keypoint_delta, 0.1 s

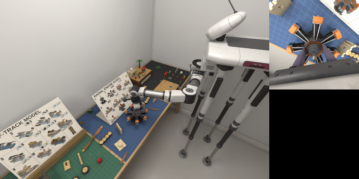R -15 853 722, 2 100 1, -17 0 99, 55. Base. Camera 965, -2 65 76, 100 3 0

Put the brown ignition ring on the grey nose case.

R500500500499500506501500495 B500500500
